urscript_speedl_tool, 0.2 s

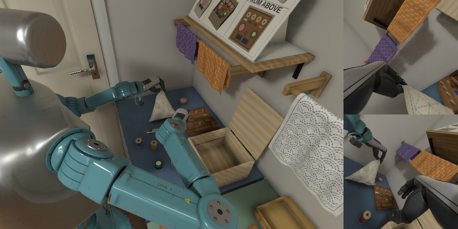R 50 603 610, 16 91 38, 33 -41 85, 48, tips 15 16 125, 22 78 126, 4 78 125. L -37 615 881, 51 75 41, -59 66 -47, 0, tips 13 -46 123, 22 -50 126, 4 -49 126. Base. Camera 807, 1 67 75, 100 -2 0

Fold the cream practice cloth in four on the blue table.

speedl(in_tool([-0.060, 0.004, -0.008, -0.11, 0.05, -0.07]), a=5) # right
rq_move(129) # right
set_thumb([0.000, 0.000, 0.000]) # right
set_index([0.000, 0.000, 0.000]) # right
set_middle([0.000, 0.000, 0.000]) # right
speedl(in_tool([0.095, 0.060, -0.029, -0.14, 0.03, 0.03]), a=5) # left
rq_move(255) # left
set_thumb([0.000, 0.000, 0.000]) # left
set_index([0.000, 0.000, 0.000]) # left
set_middle([0.000, 0.000, 0.000]) # left
set_base([0.000, 0.000, 0.00])
